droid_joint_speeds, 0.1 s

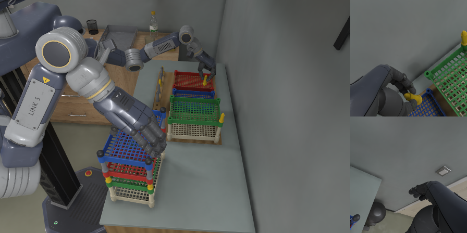R joints 29 102 -37 71 56 -113 27, 561 -208 524, 0 0 -100, 100 0 0, 96, tips 15 -12 123, 21 106 124, 4 106 125, -13 107 122, -28 104 102. L joints 48 64 -34 65 37 -83 -2, 611 462 248, -1 -1 -100, -98 -18 1, 7, tips 16 -35 124, 24 -57 125, 6 -58 125, -10 -43 56, -22 -42 51. Torso joints 644. Base. Camera 733 -520 945, -19 68 -71, 95 30 4

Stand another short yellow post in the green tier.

[0.00, 0.00, 0.00, 0.00, 0.00, 0.00, 0.00, 0.00, 0.000, 0.000, 0.000, 0.000, 0.000, 0.000, 0.000, 0.000, 0.000, 0.000, 0.000, 0.000, 0.000, 0.000, 0.000, -0.60, 0.38, -0.02, -0.89, -0.25, 0.40, 0.32, 1.00, 0.000, 0.000, 0.000, 0.000, 0.000, 0.000, 0.000, 0.000, 0.000, 0.000, 0.000, 0.000, 0.000, 0.000, 0.000, 0.000, 0.000, 0.000, 0.00]
